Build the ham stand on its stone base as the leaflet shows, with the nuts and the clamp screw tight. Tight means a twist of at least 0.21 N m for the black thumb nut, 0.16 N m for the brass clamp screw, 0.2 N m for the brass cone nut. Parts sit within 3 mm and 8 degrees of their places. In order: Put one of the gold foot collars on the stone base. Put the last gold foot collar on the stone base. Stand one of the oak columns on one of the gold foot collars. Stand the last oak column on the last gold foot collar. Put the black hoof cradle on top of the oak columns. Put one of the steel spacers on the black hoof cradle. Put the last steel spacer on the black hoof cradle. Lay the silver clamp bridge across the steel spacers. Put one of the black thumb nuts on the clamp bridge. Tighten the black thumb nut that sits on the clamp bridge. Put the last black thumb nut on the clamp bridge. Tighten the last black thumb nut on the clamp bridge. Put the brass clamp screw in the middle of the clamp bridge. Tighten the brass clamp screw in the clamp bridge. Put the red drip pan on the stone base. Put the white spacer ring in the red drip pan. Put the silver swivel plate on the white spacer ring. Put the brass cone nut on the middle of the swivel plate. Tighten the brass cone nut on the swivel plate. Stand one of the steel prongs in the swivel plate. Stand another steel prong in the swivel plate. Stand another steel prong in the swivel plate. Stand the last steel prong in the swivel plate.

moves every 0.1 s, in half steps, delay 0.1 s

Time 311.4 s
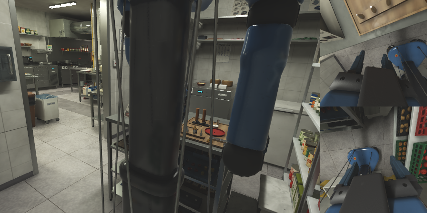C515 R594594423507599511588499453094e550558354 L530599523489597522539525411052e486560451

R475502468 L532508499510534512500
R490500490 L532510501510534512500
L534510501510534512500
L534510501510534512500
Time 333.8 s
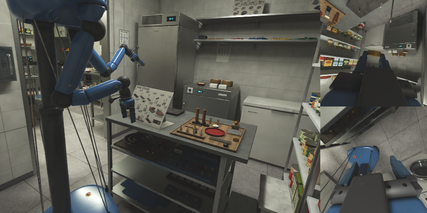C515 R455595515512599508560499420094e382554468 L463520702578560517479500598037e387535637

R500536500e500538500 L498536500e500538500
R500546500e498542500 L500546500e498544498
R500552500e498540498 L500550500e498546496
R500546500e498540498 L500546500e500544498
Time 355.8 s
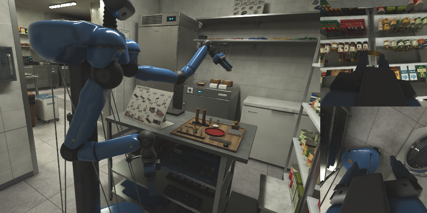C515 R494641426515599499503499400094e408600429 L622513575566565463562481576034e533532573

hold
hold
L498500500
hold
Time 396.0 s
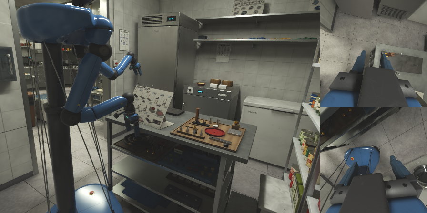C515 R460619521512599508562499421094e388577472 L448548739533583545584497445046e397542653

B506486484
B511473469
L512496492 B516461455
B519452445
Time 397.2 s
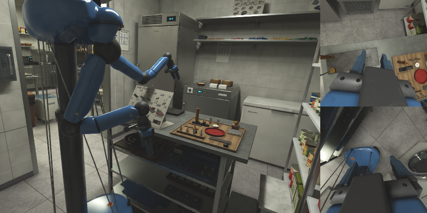C515 R485619466514599505534500406094e402577443 L542547678545583534563497422046e466542612

L504502500 B520481470
B526473461
B530467453
B532466449
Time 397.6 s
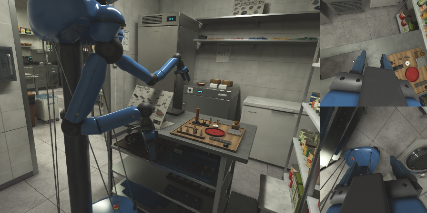C515 R492618453515599502524498403094e406577439 L569548659549583528554496416046e485542602

B531466448
B529468452
B525472458
B520479467
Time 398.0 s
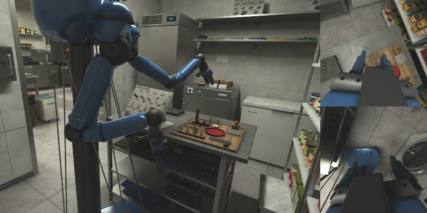C515 R501619429515599500509499400094e414577428 L609548619552583521541497409046e517542577

B514486477
R498498502 B507493488
hold
hold
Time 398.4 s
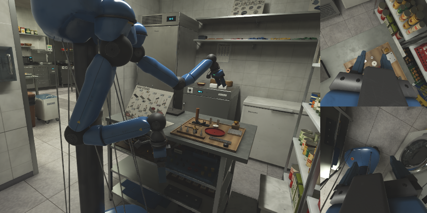C515 R504619419514599500503499400094e416577423 L623548602553583518536497407046e530542564

hold
hold
hold
hold
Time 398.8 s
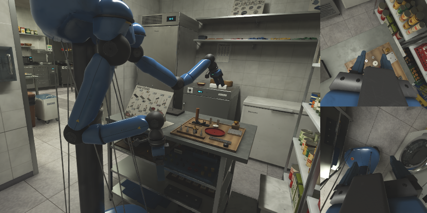C515 R502618420515599499504499400094e416577423 L621548605553583517536496407046e530542564

hold
hold
hold
hold
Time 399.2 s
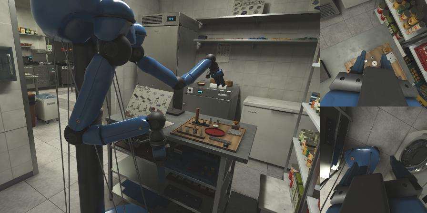C515 R503619420515599500504499400094e416577423 L621548604553583518536497407046e530542564

hold
hold
hold
hold
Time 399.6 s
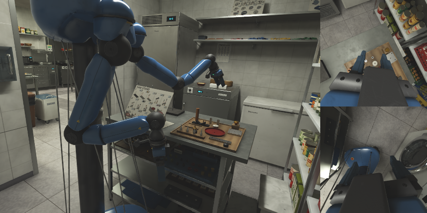C515 R503619420515599499504499400094e416577423 L621548604553583518536497407046e530542564

hold
L500498500
L500498498
hold
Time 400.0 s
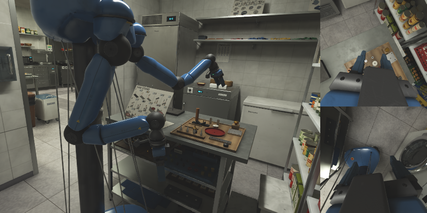C515 R503619420515599499504499400094e416577423 L621547604553583517536497407046e530542564

hold
hold
L486514508500490500500
L472532515500478502500
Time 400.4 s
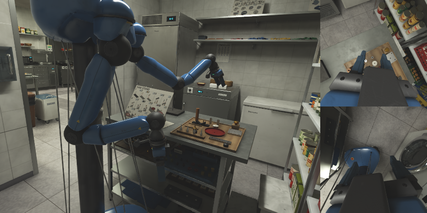C515 R503619420515599499504499400094e416577423 L621548604553583518537497407046e530542564

L462548521500470502500
L456554525502466500500
L451558529504462500500
L449560529504462500500
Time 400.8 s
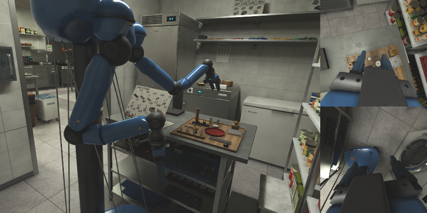C515 R503619420515599499504499400094e416577423 L612558609547583531558498418046e525550561

L449560527504462498500
L447562529506462498500
L445564529508464498500
L445564529510464496500
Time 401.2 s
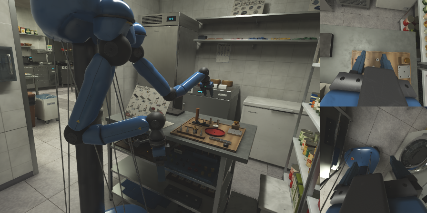C515 R503619420515599499504499400094e416577423 L601572615537581546579500438046e517560558

L445562531510464494500
L447562529510468494500
L454560523510474496500
L466554517510480496500
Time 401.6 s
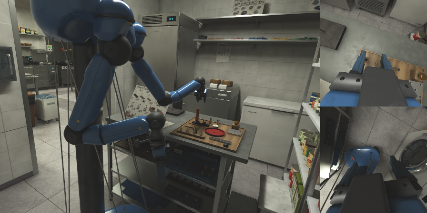C515 R503619420515599499504499400094e416577423 L589586622526576560592500460046e508569554

L480540510506488498500
L492528502
L498516500
L500506500500500500500
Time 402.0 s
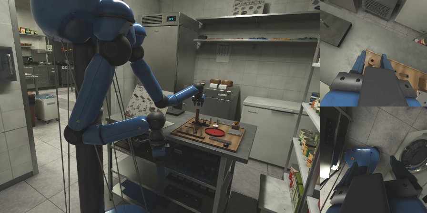C515 R503619420515599499504499400094e416577423 L585594624522573564594500467046e503572551

L500498500
hold
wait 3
L500522498
L500544498
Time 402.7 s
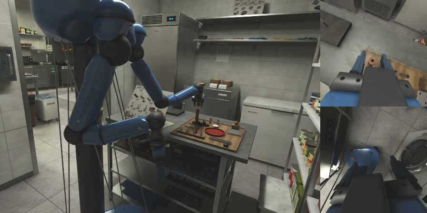C515 R503619420515599499504499400094e416577423 L585595624523573564594500467046e503572551

L500550498
L500542500
L500524500
L500508500
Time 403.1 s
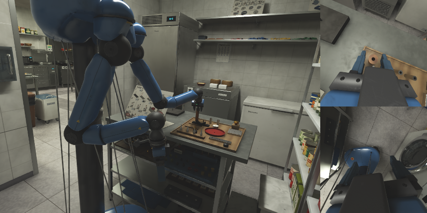C515 R503619420515599499504499400094e416577423 L585605624522573564594500467046e502573550

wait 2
L498498500500500500460
L498500500500500500460
L500500500500500500460
hold
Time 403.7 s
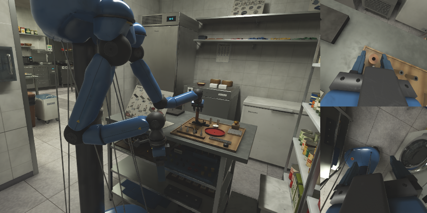C515 R503619420515599499504499400094e416577423 L585605624522573564594500467046e501573550

hold
L500500500500500500467
hold
hold
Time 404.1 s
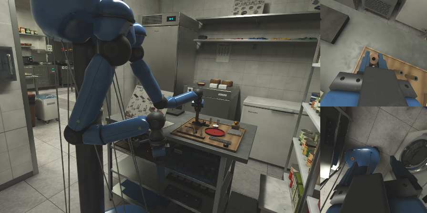C515 R503619420515599499504499400094e416577423 L585605624523573564594500467024e502573550

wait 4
L500474500
L502448500
L518430496494508502500
L534420493488516504500
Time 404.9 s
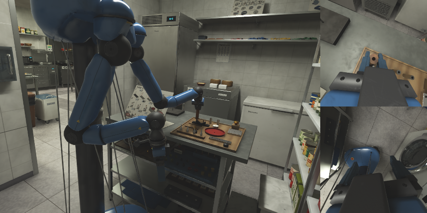C515 R503619420515599499504499400094e416577423 L586600624523573564594500467024e502573551

L542414491486522504500
L544414487486526504500
L542414483486528504500
L538412481488530504500
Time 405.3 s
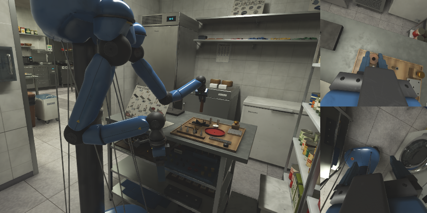C515 R503619420515599499504499400094e416577423 L594582621530580553588499452023e511565556

L532410481490532504500
L528412479490532502500
L522414476492532502500
L518416474494534502500
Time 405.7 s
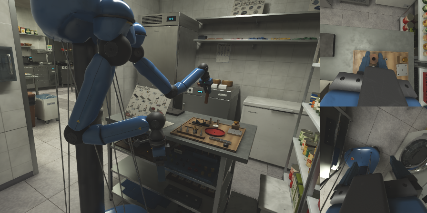C515 R503619420515599499504499400094e416577423 L602562617538584538574496433023e520555562

L516418474496534500500
L512422476498532500500
L506436480500526500500
L504454486500518500500
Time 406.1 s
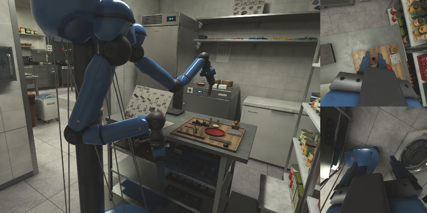C515 R503619420515599499504499400094e416577423 L605545611546586524555495417023e525546567

L502476494
L500494498500502500500
L500500500
hold
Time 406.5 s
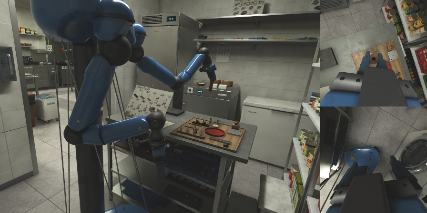C515 R503619420515599499504499400094e416577423 L606538609547586521548495412023e527542568

B500500501
B496504509
B489511525
B482518542
B476523555
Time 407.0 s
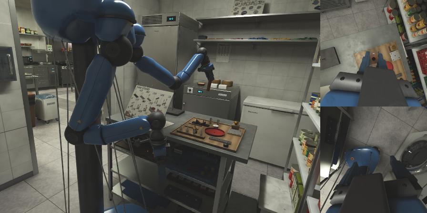C515 R503619423514599501507500400094e416577425 L600538616546586523551496414023e522542573

B472526561
B472526562
B475523557
B480519546
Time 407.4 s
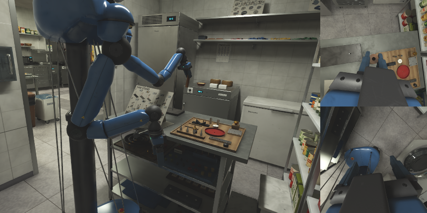C515 R499618448515599502525498403094e414577432 L560539656542586530565494425023e492542598

B488512530
B495505514
B498506512
B497516524
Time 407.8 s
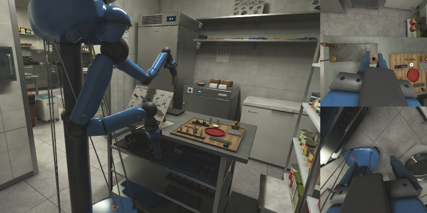C515 R495618460515599504534499406094e413577436 L535538672539585534572494431023e474542608

B495526540
B493534552
B491539559
B490539560
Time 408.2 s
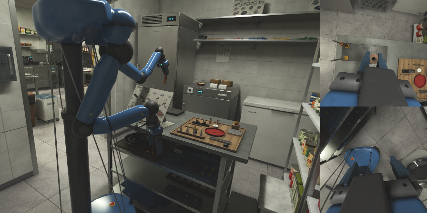C515 R496619477513599506544500410094e414577445 L512538692534586539580495440023e456542623

B491534554
B493528545
B496519531
B498508514
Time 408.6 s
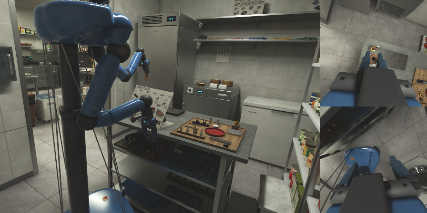C515 R487618505513599507559498419094e414577459 L467539721528586543589494454023e425542641

hold
hold
hold
hold
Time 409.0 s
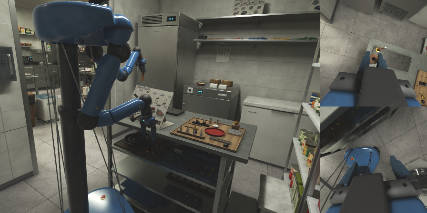C515 R487619508512599508561499421094e414577461 L461538722527586544590495456023e421542643

hold
hold
hold
hold
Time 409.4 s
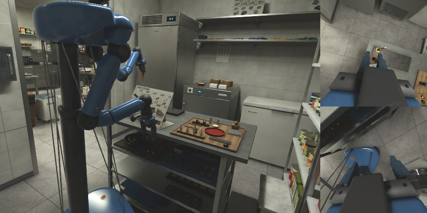C515 R486618508512599508561499420094e414577461 L461539723527586544590494456023e421542643

hold
hold
L506502492502508498500
L512504486504518498500
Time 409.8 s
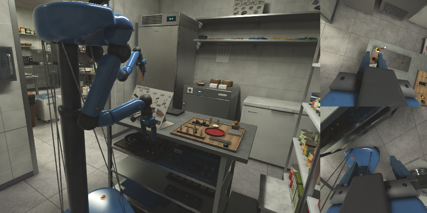C515 R487619508512599508561499420094e414577461 L462538722527586544590495456023e421542643

L518506480504526496500
L524506474506532496500
L527506472508534494500
L527506472508534494500
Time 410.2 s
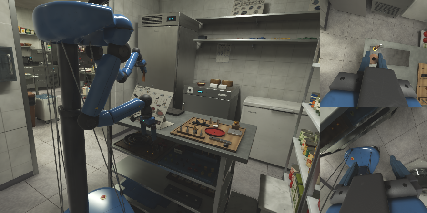C515 R486619508512599508561499420094e414577461 L465540718537583542580495440023e420546641

L524506474508532494500
L524508474508532494500
L524506474510532492500
L522506474510530492500
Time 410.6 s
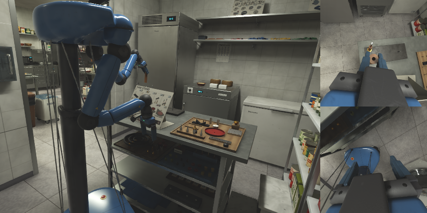C515 R486619508512599508561499420094e414577461 L471541713550579536562496422023e418550639

L518510478508524494500
L514512482506518496500
L510516488504512496500
L504518494502506498500
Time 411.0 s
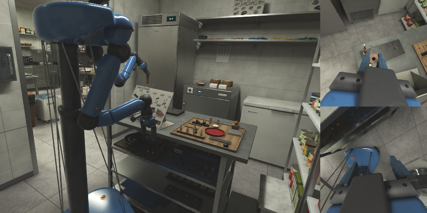C515 R486619508512599508561499420094e414577461 L475544708560574531546499411023e416554636

L500512498
hold
hold
hold
L500500500
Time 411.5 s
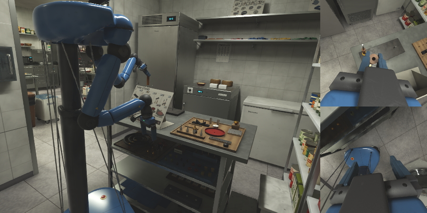C515 R486619508512599508561499420094e414577461 L476546707561573530544500410023e416556635

hold
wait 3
L488500498496500498500
L478504496492500496500
L482508496494500496500
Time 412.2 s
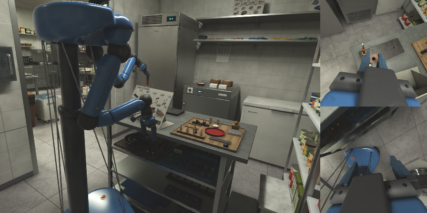C515 R487619508512599508561499420094e414577461 L475546707562573528544497410023e415556635

L492508498
L500508500
L502510500
L502510498
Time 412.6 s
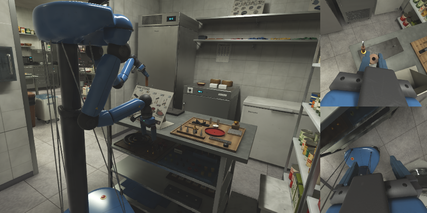C515 R486619508512599508561499420094e414577461 L473548707563573527544495410023e413557635

L500508498
L498504500
hold
hold
